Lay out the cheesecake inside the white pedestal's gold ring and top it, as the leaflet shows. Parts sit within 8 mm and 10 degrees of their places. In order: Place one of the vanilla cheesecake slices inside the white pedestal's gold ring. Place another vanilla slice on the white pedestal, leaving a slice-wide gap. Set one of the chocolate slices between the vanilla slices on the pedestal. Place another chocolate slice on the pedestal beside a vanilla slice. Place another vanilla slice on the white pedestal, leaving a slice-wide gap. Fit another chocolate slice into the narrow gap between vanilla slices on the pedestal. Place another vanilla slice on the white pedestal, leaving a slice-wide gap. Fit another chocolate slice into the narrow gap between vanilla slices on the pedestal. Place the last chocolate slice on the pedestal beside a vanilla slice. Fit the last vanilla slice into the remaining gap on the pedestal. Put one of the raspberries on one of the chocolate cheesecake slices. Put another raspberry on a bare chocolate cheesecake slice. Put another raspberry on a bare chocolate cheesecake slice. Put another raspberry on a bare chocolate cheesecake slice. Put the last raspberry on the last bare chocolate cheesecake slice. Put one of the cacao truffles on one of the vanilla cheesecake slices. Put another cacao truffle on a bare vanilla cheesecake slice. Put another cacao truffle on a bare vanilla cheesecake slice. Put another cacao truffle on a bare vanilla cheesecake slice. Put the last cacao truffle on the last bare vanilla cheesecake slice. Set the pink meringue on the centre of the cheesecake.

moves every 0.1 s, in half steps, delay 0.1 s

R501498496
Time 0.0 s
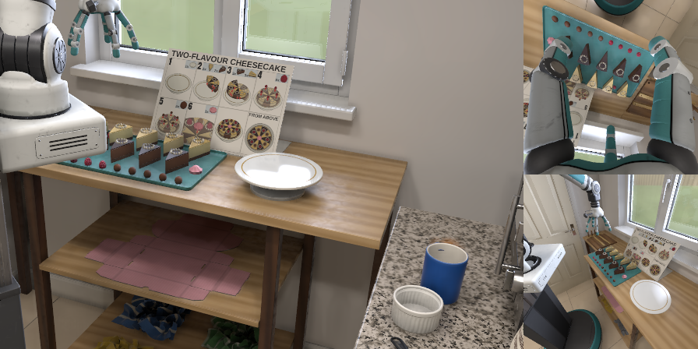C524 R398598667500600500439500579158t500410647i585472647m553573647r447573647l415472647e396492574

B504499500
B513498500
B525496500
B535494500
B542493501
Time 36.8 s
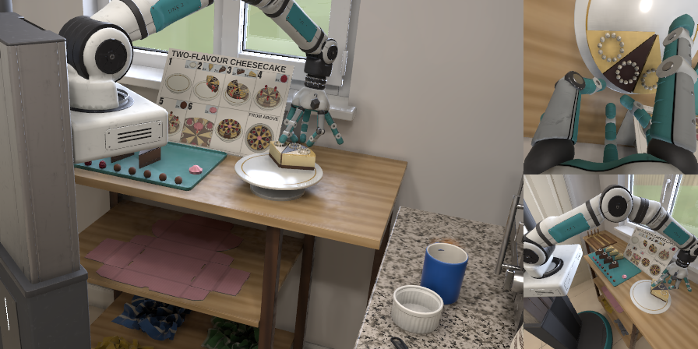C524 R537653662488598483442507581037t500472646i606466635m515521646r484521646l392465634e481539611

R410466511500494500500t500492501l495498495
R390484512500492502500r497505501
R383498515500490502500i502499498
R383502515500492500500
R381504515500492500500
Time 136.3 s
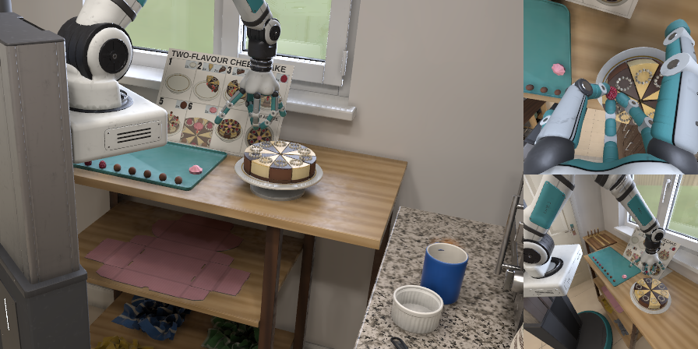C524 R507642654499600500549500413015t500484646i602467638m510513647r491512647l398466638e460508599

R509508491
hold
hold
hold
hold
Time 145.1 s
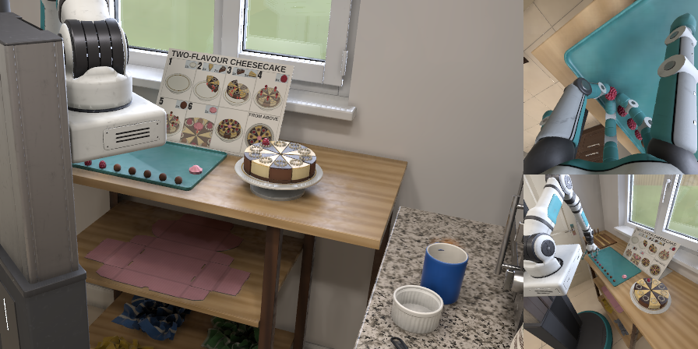C524 R365674667500600500598501478016t500484646i606466636m509513646r491513647l397467637e389524620

R525420495i501500499l499500499
R549412494l500500499
R578422492
R598442490
R610460488
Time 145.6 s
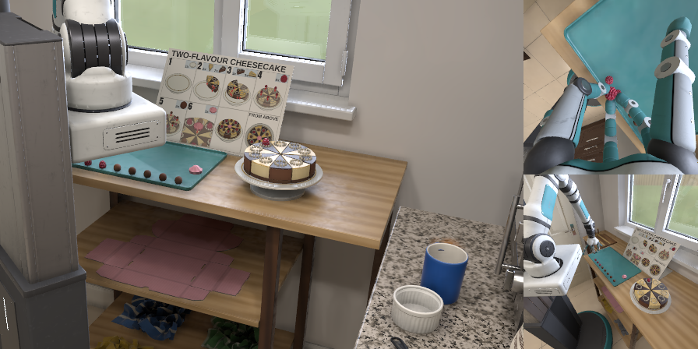C524 R377656666499600501598501478016t500484646i604466637m509513646r491513647l399467638e398511612

R616474489
R618484489
R618488489
R619490487
R619488487
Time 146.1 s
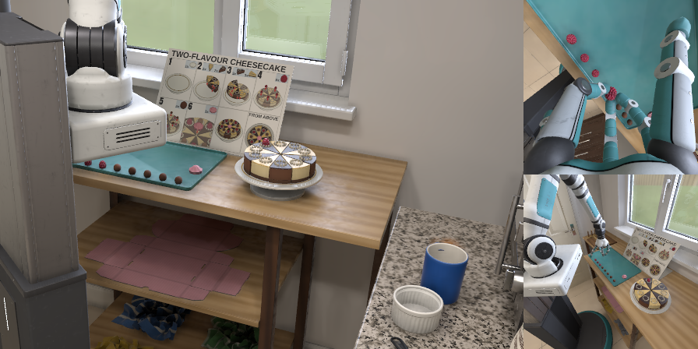C524 R408651663499600500598501478016t500484646i604467637m509513646r491513647l399467637e414503607

R619488487
R617490487
R616490489
R618488489
R618488489
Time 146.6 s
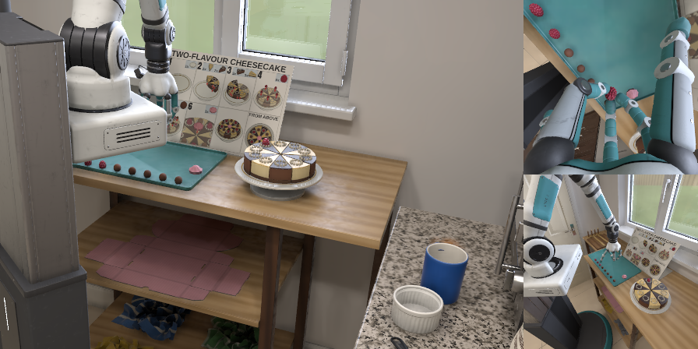C524 R440648660499600500598501478016t500484646i604467637m509513646r491513647l399467637e429501604

R617490487
R617490487m500498499r502498498l500500501
R618488489
R619488487
R617488487
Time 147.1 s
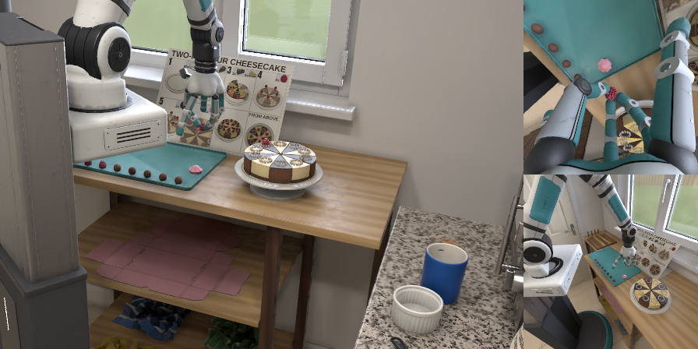C524 R472645658499600500598501478016t500484646i604467637m510512646r491513646l398467638e443502601

R617488487500498498500
R617488487
R617490487
R617490487
R617490487
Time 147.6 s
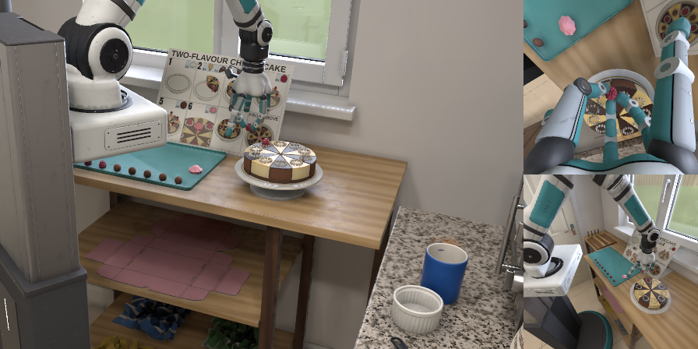C524 R506643655499600500598501479016t500484646i604467637m510512646r491513646l399467638e460508599

R614494488
R608500488
R584506489
R551510492t500503499m498499499r501498499
R521508497
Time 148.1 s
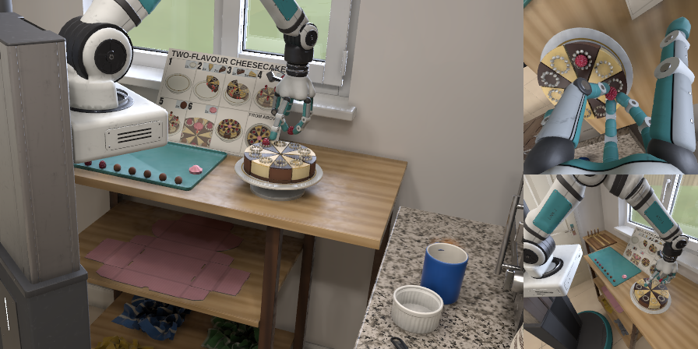C524 R530643652499600500598501479016t500484646i604467637m510512646r491513646l399467638e471515599

R506502497
R500498498
hold
hold
hold
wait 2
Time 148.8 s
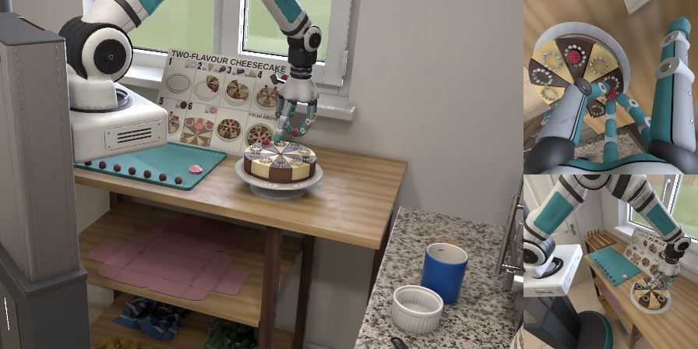C524 R531644652500600500598500479016t500484646i604467637m510513646r491513646l399467638e473517599

R499498496
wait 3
R499516496
R499532494500502500500
R499534494
R501522496500500498500
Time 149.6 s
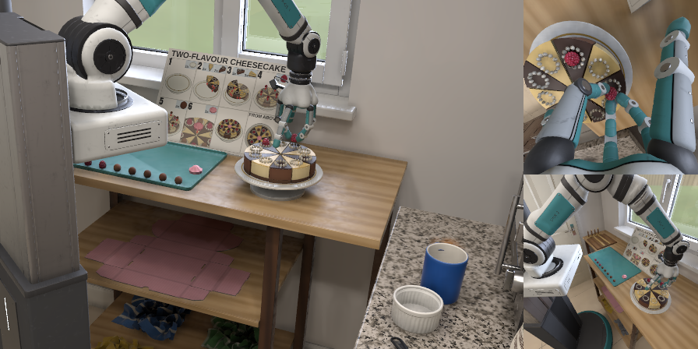C524 R531649652499600500598501478016t500484646i604467637m510513646r491513646l399467638e474518600

R501510496
hold
hold
Ri502499498m499499500r501499500
R500500498t500501500i501500499m500499500r500499500
Rt500499500i501500500m501500500r500500499
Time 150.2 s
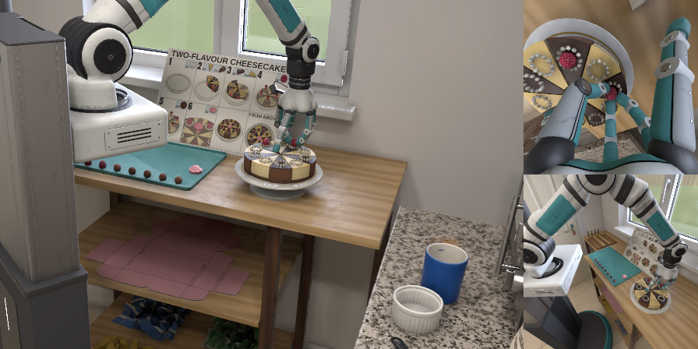C524 R532651652500600500598500479016t500484646i603467638m510513647r491513647l399467638e475520601

Rm500500499r500500499
Rt500499500m501501500r499501500
Rt500499500m501502500
Rt500497500i499500501m502503500r498503500
Rt500499500i502499499m500501500r500501500l497499498
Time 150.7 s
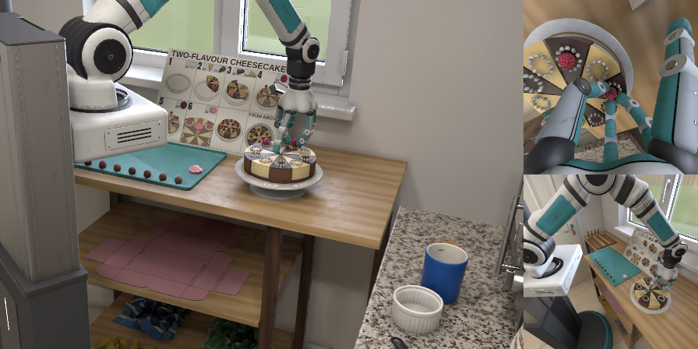C524 R532651652500600500598500479019t500482647i604467637m511514647r490514646l399467638e475520601

Rt500497500i505498495m502503500r498504500l493498495
R498496498t500496500i506498495m502504500r497504500l491497493
R498482498i507497494l493497494
R494464497t500497500i507498494l495498495
R462458499i504499496
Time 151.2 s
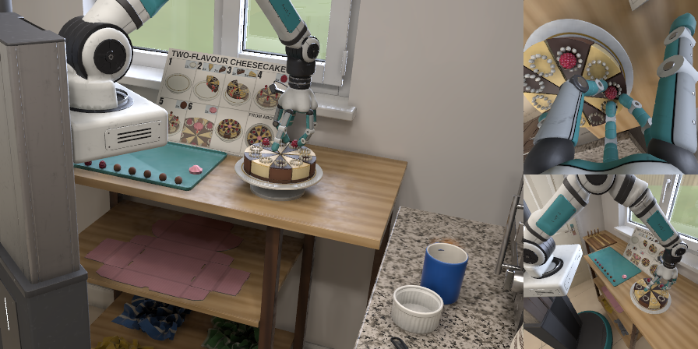C524 R531649652500600500598500479029t500477647i609465633m513518646r487518646l390464632e473518600

R421462502i503499497l498499498
R393476504l496499496
R380492507500498502500l496499496
R376506506
R378512507500498502500l497499497
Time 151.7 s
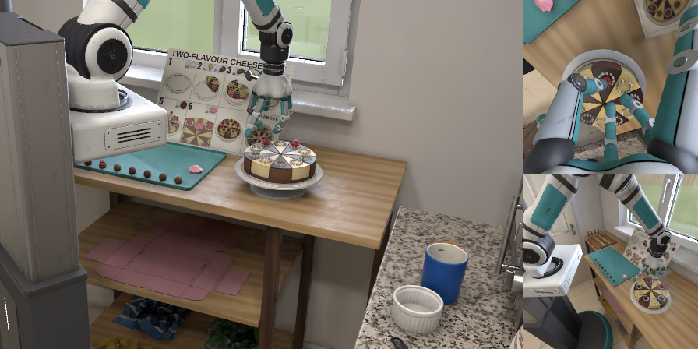C524 R507643654500600500598500479031t500476647i613464629m514519646r486519646l389464631e459507599

R378512505500498500500
R376512506500498500500
R376514506
R378514507500498502500
R378512505
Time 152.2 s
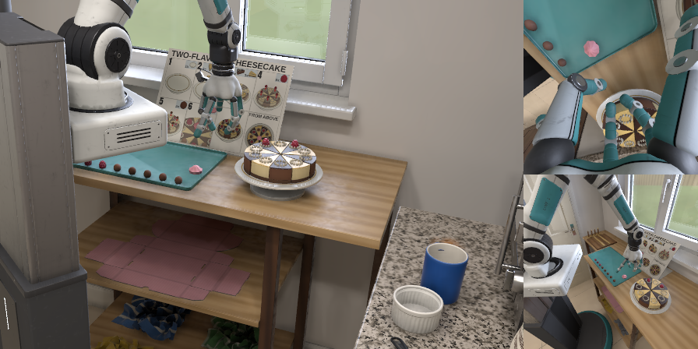C524 R478647656501600500598499481031t500476647i613463629m514519646r486519646l388464630e447503601

R376512504502498502500
R376514506
R378514507500498502500
R378514507500498502500
R376512506
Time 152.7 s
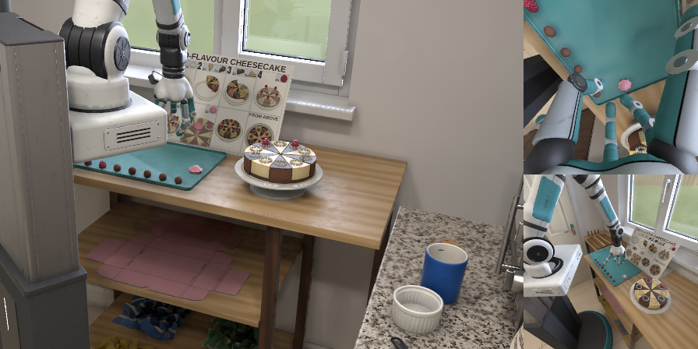C524 R445651658501600500598499482031t500476647i613463629m514519646r486519646l388464630e433502605

R376512506502498502500
R376514506
R378514507500498502500
R378514509
R378514509500498502500
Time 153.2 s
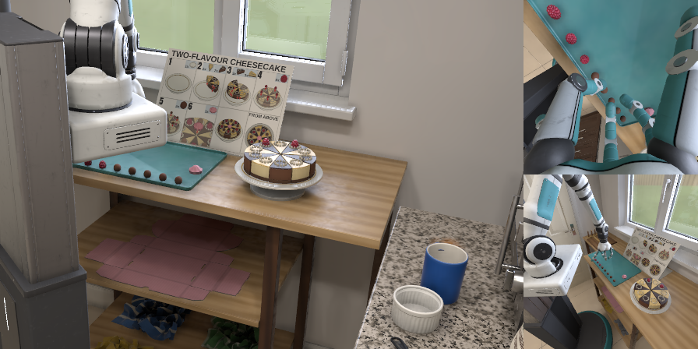C524 R408655660501600500599499484031t500476647i613463629m514519646r486519646l388464630e413505610

R378516507
R384520507502498502500
R396524507
R429522505
R464518501
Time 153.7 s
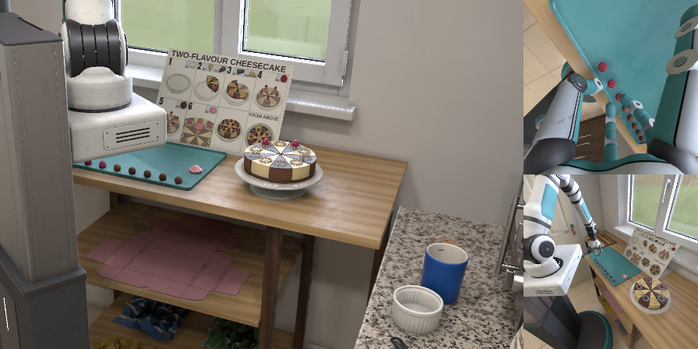C524 R380660662500600500599499485031t500476647i613463629m514519646r486519646l388464630e400511612

R488510500
hold
hold
hold
hold
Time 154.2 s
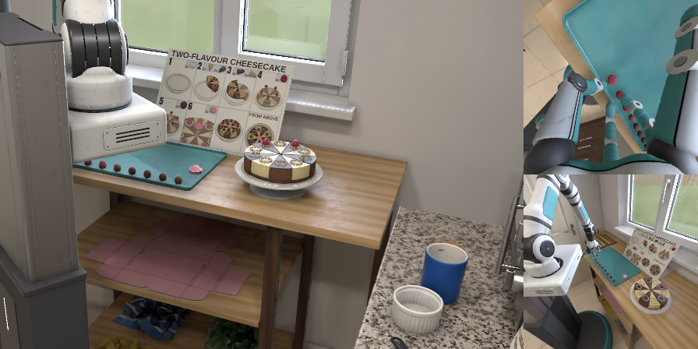C524 R375663663500600500599500485031t500476647i613463629m514519646r486519646l388464630e397513614

hold
hold
R502500498
R504500499
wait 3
R500522498
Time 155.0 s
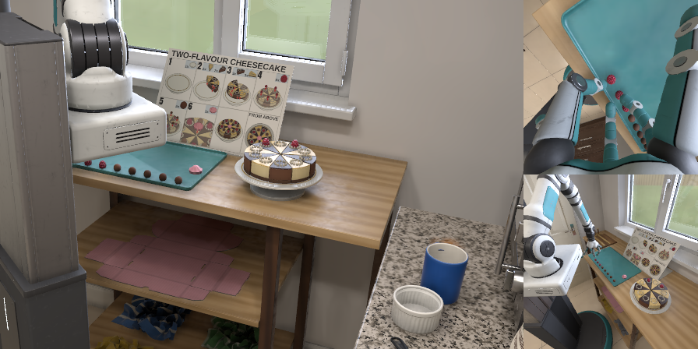C524 R376663663500600500599500485031t500476647i613463629m514519646r486519646l388464630e397513614

R502544498
R502554498
R502546500500498500500
R502534498
R502522498
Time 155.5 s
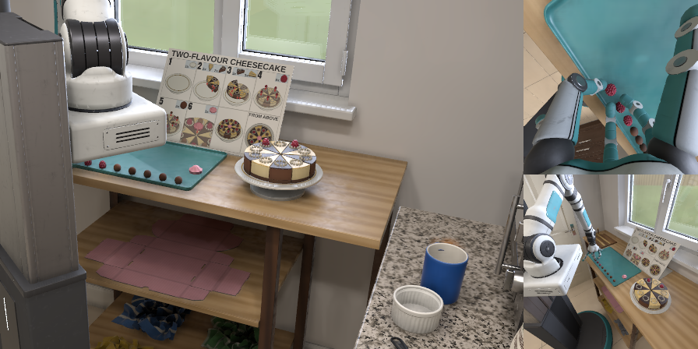C524 R376675663500600499599500486031t500476647i613463629m514519646r486519646l388464630e394521620

R502510498
hold
R500498498
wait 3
Rt500503500m498498500r502498500l499500499
Rt500507500m496495500r504495500
Rt500510500m494492500r505493500
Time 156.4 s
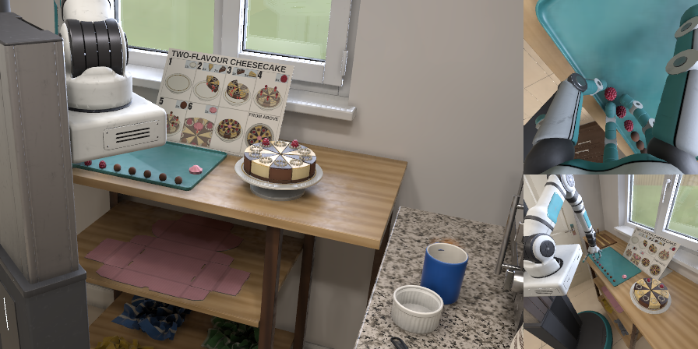C524 R376677663500600500599500486030t500477647i613463629m514519646r486519646l388464630e394522621

Rt500509500r505493500
Rt500503498i498501502m498497498r502497498l500500499
Rt500502498i495502504m499498498r502498498l501500501
Rt500504498i494502505m498497498r502497498l502500502
Ri494502505l501500501
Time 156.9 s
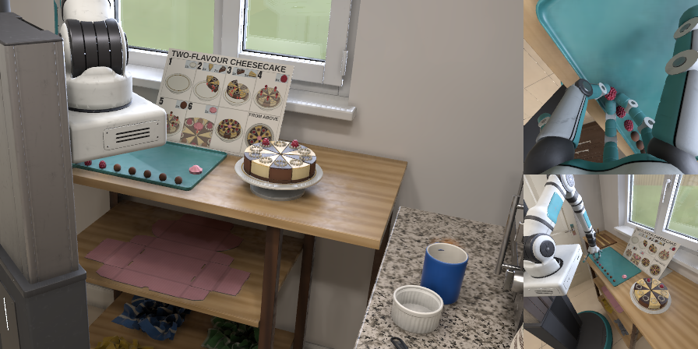C524 R376677663500600500599500486015t500484646i610465632m509513646r491513646l391465633e394522621

Ri495501504l502501501
Ri495501504
Rl501500501
R500488498l505501503
R500468498
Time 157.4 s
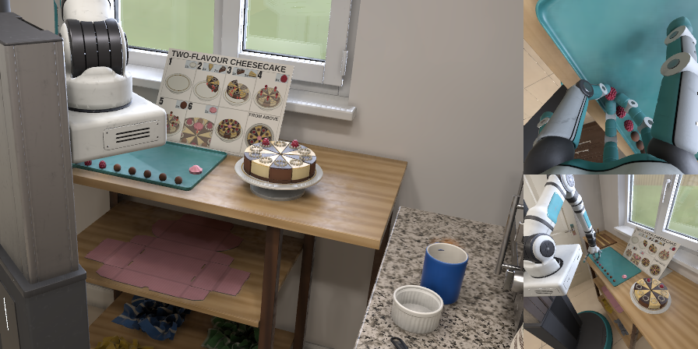C524 R376676663500600500599500486015t500485647i603466637m509512646r491513646l393465634e394522621

R511442495l502501502
R528416489l501501501
R555410483
R582422474l500500499
R603444469i499501500l501500500
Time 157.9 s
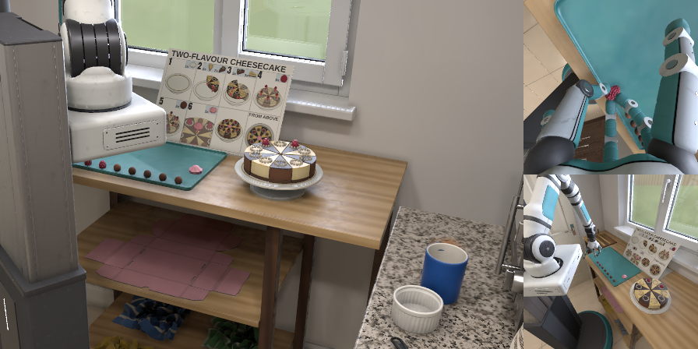C524 R382660661500600500599500486014t500485647i602466638m509512646r491513646l398467638e401510612

R613462466
R619476465
R622484463
R620488463
R619488465
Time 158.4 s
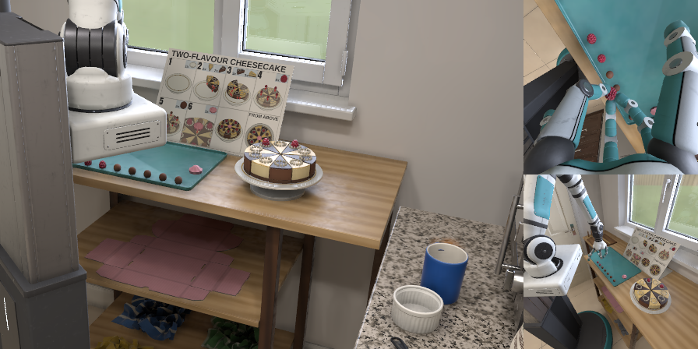C524 R412651653499600500599501486014t500485647i601467638m509512646r491513646l399467638e417499602

R621488465
R622488463
R620488463
R620488463
R622488463
